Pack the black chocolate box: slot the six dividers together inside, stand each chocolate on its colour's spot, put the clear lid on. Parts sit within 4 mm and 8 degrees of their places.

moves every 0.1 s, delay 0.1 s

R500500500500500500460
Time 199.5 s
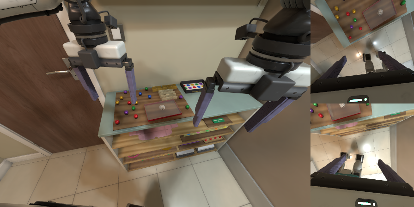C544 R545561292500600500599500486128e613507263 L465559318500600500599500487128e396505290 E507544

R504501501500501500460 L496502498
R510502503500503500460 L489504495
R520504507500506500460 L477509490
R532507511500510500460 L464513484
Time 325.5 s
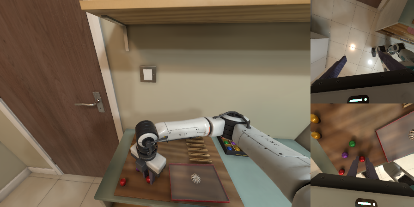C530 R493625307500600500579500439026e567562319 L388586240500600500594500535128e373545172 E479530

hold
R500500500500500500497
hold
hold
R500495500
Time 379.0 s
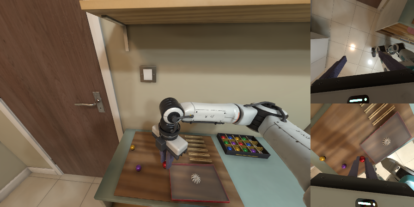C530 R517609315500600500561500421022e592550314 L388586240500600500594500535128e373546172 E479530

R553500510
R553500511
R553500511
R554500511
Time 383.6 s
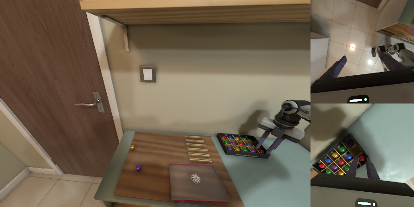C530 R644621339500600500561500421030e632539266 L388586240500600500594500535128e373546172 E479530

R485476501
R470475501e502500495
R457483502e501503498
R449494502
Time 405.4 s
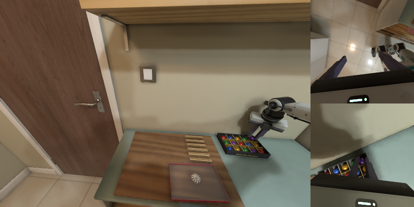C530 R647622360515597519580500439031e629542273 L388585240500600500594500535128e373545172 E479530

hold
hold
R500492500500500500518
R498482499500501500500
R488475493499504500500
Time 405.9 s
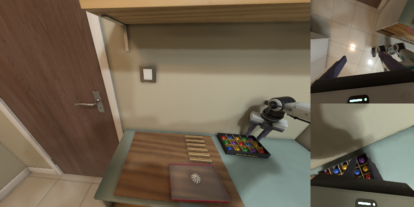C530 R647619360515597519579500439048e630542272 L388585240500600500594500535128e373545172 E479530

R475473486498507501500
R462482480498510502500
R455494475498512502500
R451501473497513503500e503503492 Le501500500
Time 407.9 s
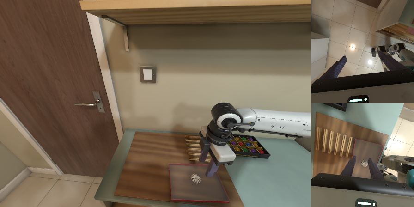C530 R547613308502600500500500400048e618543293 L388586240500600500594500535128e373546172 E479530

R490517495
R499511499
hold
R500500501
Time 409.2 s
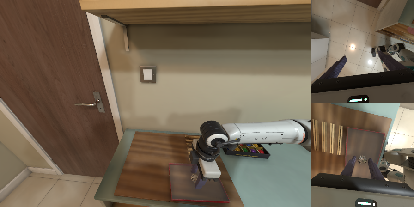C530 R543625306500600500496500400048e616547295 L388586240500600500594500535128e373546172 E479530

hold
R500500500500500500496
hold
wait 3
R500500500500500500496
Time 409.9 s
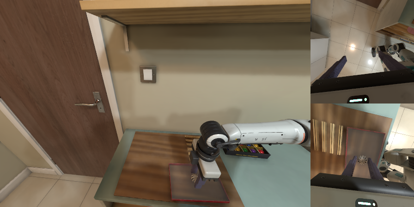C530 R543625306500600500496500400044e616547295 L388586240500600500594500535128e373546172 E479530

hold
R500500500500500500496
hold
R500500500500500500496
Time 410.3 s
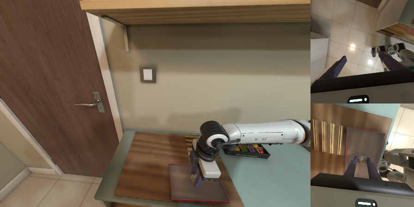C530 R543625306500600500496500400036e616547295 L388586240500600500594500535128e373546172 E479530

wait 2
R500499500
R500492500
R500481500
R502466501e502488498
R507458504e506486494
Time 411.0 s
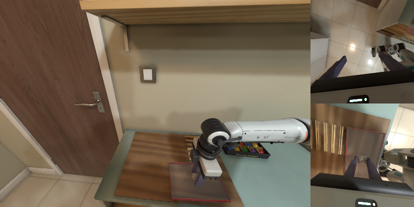C530 R543619306500600500496500400036e617544294 L388586240500600500594500535128e373546172 E479530

R523470513499501499500e515492481
R539487522e522497469
R547496526500502500500
R548499527
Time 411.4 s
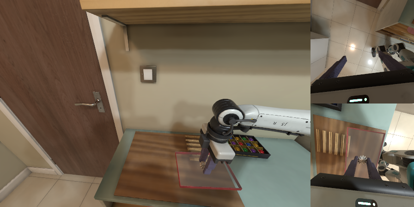C530 R555608313500600499494499400036e625542282 L388586240500600500594500535128e373546172 E479530

R547500527
R547500528500501499500
R548500527500502499500
R548500527501502499500
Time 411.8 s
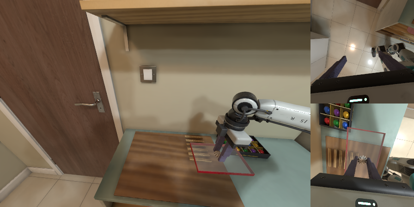C530 R576608325499600499492499400036e630541271 L388586240500600500594500535128e373546172 E479530

R547500527
R547500527501501499500
R547500528500502499500
R547500528
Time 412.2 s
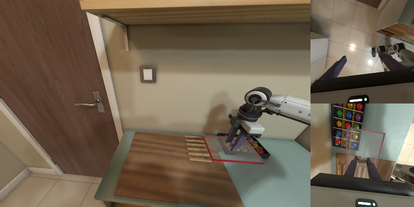C530 R597608336500600499490499401036e631541270 L388586240500600500594500535128e373546172 E479530

R547500527501501499500
R547502526501502499500
R542509524
R533517521
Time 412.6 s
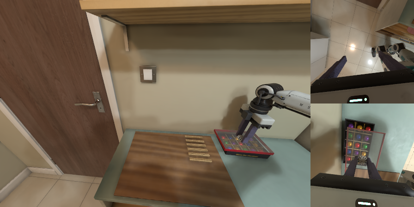C530 R618609348499600499487499401036e629542275 L388586240500600500594500535128e373546172 E479530

R518521512
R505519504
R500511501
R499504500
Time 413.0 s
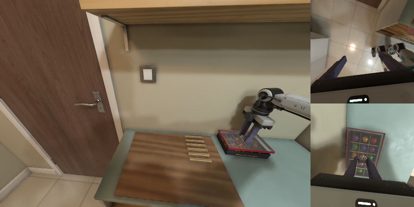C530 R625617352500600499487499401036e628542277 L388586240500600500594500535128e373546172 E479530

hold
R500500500500501500500
hold
hold
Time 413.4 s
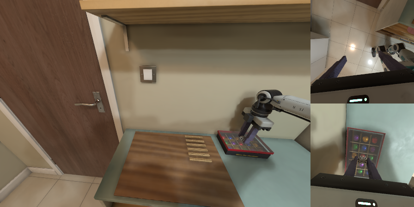C530 R625617352500600500487500401036e628542277 L388586240500600500594500535128e373546172 E479530

R499500500
R499502499
R499504499
R500505499
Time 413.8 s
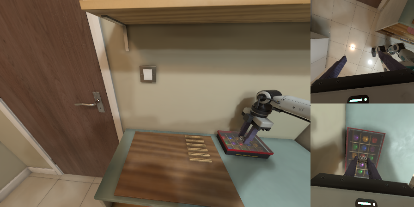C530 R625618352500600500487500401036e628543277 L388586240500600500594500535128e373546172 E479530

R500505500
R499505500
R499505500
R500505500
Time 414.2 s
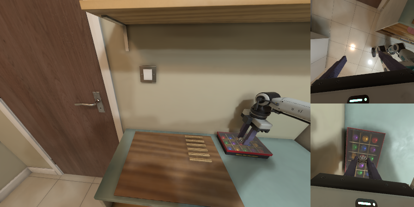C530 R625620351500600500486500401036e628543277 L388586240500600500594500535128e373546172 E479530

R500505500
R500505500
R500504500
R500503500
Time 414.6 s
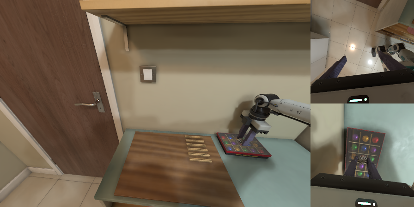C530 R625622352500600500486500401036e628543278 L388586240500600500594500535128e373546172 E479530

hold
hold
R500501500
hold
hold
hold
R500500500
hold
hold
hold
R500500500500500500514
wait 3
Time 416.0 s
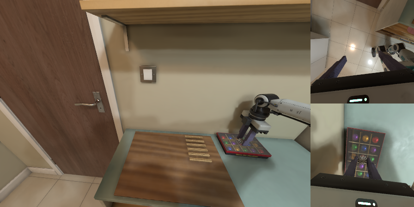C530 R625622352500600500486500401039e628543277 L388586240500600500594500535128e373546172 E479530

hold
hold
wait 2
R500493500
R500485499
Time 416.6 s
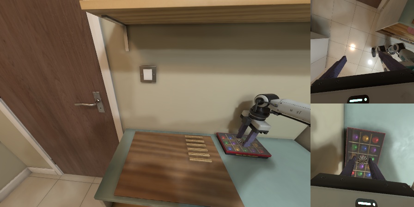C530 R625621351500600500487500401050e628543277 L388586240500600500594500535128e373546172 E479530

R496472493
R491461485
R485463473
R479470463
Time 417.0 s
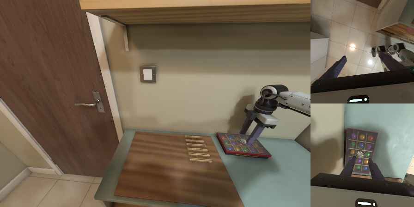C530 R621606345501600500486500401050e631541270 L388586240500600500594500535128e373546172 E479530

R477475460
R477478462
R482483471
R489489481
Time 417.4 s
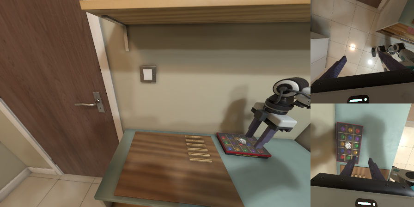C530 R612597329501600501486501401050e634539258 L388586240500600500594500535128e373546172 E479530

R494496490
hold
R500500500
hold
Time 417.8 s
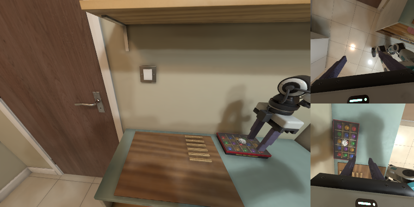C530 R610595327501600500486500401050e634539256 L388586240500600500594500535128e373546172 E479530

hold
hold
hold
hold
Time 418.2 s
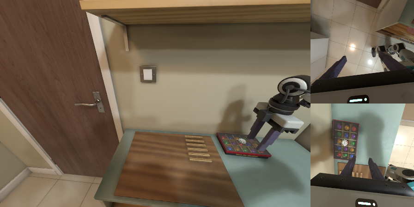C530 R610595327500600500486500401050e634539257 L388586240500600500594500535128e373546172 E479530

hold
hold
hold
hold
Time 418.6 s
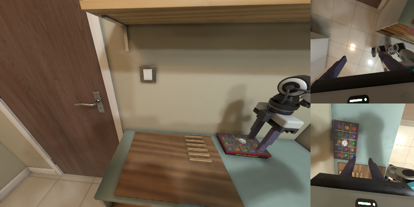C530 R610595327500600500486500401050e634539257 L388586240500600500594500535128e373546172 E479530

done
